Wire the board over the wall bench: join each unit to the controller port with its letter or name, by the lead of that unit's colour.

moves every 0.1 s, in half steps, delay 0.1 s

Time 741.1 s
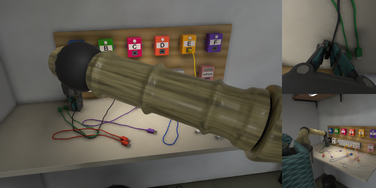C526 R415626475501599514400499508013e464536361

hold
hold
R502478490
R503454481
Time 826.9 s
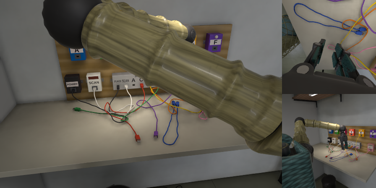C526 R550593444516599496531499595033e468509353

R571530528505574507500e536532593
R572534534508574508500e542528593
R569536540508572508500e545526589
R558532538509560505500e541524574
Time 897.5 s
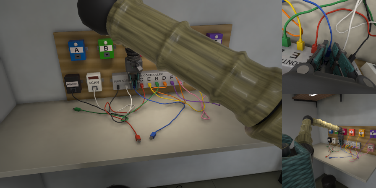C526 R488606492498599516401500487016e479506370

hold
hold
R499498498
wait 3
R499498498500500500518
hold
hold
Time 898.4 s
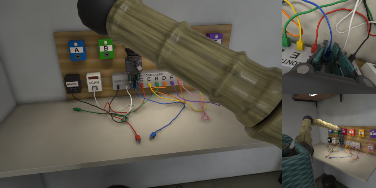C526 R488606492498599516401500488024e479506370

hold
hold
R501486493
R504468483
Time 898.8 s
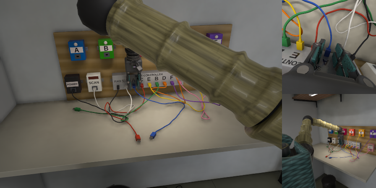C526 R488605492498599516401500487034e479506370

R502448475
R503438472e501468471
R505438465498488501500e505460467
R505444456497468499500
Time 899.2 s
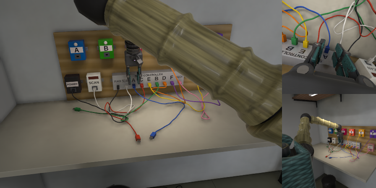C526 R488595487497599516401500486034e479499365

R505460446497448499500
R506480439499434498500e533428470
R505492437499426498500e538432477
R503498437497422499500e543434484
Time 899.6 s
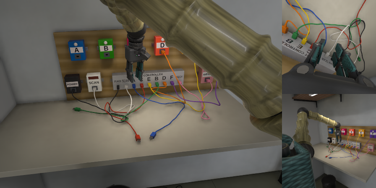C526 R489588475492599513415500447034e484485358

R503500437497420499500e549438488
R505500437498420496500e552440489
R505496437498422496500e552442489
R505496437499422498500e551446491
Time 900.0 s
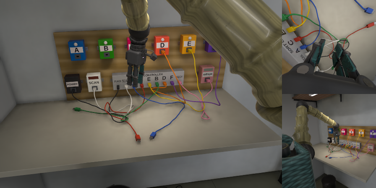C526 R490588462489599505459500409034e495471355

R505500437499422498500e551450491
R505500437498422496500e551454491
R504500439500422496500e550458494
R502502440501422497500e548462495
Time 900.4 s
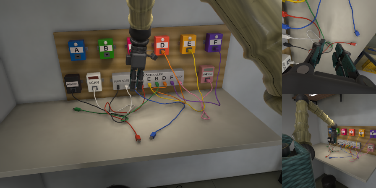C526 R492588448489599498517500401034e506460353

R501506441499422498500e547468497
R499510442499422498500e544472501
R498516444501422497500e543476503
R494518446502422499500e540480507
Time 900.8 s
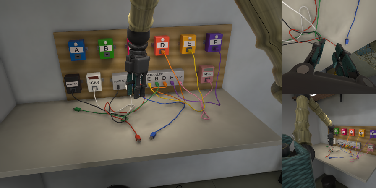C526 R492590435493600494569500428034e516452352

R493520449502422499500e534484509
R491524449502422499500e532488513
R488528453502424499500e528492519
R489532455502428499500e522496521
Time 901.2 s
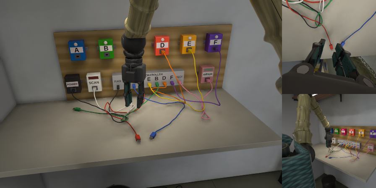C526 R490595424498600493598500479034e524449354

R489528464502438499500e517498519
R491520474502454499500e513502514
R493510483501474502500e508502509
hold
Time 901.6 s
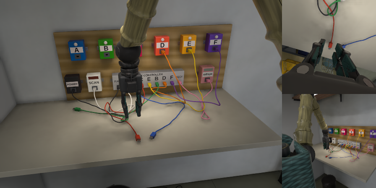C526 R488601417501600494598500522034e528448358

R501500497
hold
hold
R500502500500500500496
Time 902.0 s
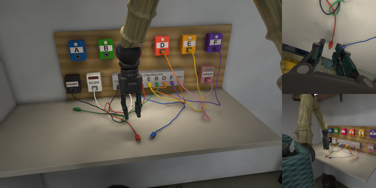C526 R488601417501600494598501522034e528448358

R504516498e507506521
R508534499500498500500e513514540
R511554500e504524549
R513568499499496498500e499532557
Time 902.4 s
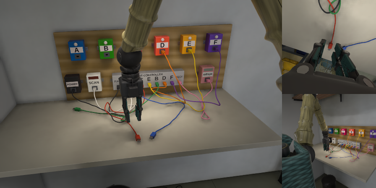C526 R489606417501600494597500523030e529450362

R512568497e500534561
R510562498500498500500e495534550
R506552499
R502540499e494524531
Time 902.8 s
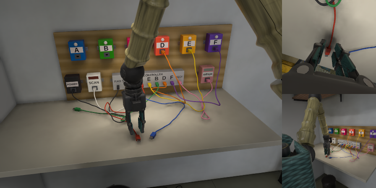C526 R491622417502600493597500525030e528459376

R499526498e503516527
R500514500e506510519
R502506499
hold
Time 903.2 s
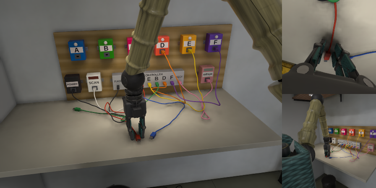C526 R491626417502600494597500525030e528461380

hold
R499500498500500500470
hold
hold
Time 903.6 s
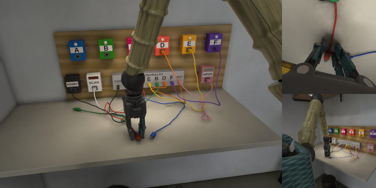C526 R491626417502600494597500525027e528461380

hold
hold
hold
R503486501500506500500
R505466507500520500500
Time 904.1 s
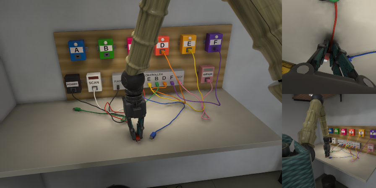C526 R491626417502600494597500524016e528461380

R507442512500534500500
R511426515500544500500
R512416517500550500500
R512416517500552500500e509458435
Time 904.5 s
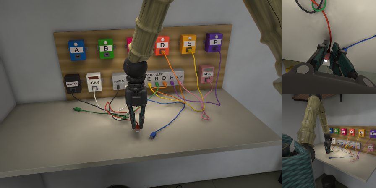C526 R493611420499600494600500492016e534452371

R511418519500556500500
R508422525500564500500
R508430529499570498500
R510442533499572498500e465492445
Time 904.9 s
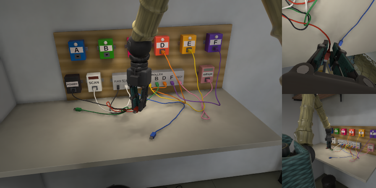C526 R495595425496600494588501453016e534447360

R507450536500574500500e457500451
R506454534500574500500
R507454536499574498500
R507454536499574498500
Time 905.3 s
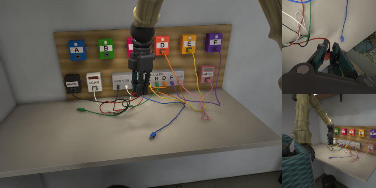C526 R497584433494600497550500413016e527446350

R506454534502574499500e447518462
R506454534502574499500e442522462
R505454537500574500500e442526471
R504456540500574500500e444530481
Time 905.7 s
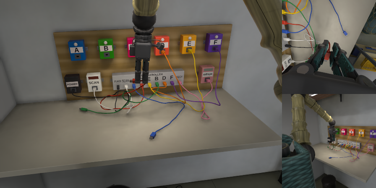C526 R498574441493600500496500400016e516449342

R502462549500574500500e445536493
R496472561501574502500e444546511
R491478569502574504500e444552522
R491480574503574503500
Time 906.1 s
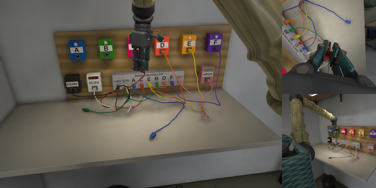C526 R497567453494600504443500418016e504457340

R491480574503574501500
R492478571503574501500e451560532
R491482574505570502500e454564540
R488490579504564500500e465562550
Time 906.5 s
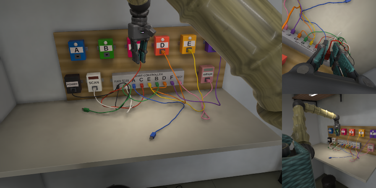C526 R495562469496600508408500460016e493470347

R491500574503546501500e480554554
R495508559503522501500
R498508536503508501500
R498500516
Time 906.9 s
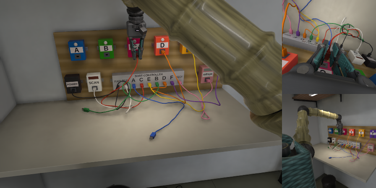C526 R493563484499599511401500487016e487481358

R499498503
R500496500
hold
hold
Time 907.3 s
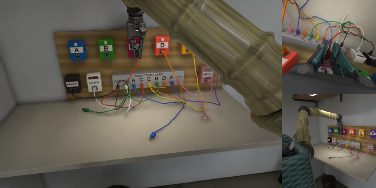C526 R492563485499599512401500487016e488482360

hold
hold
hold
hold
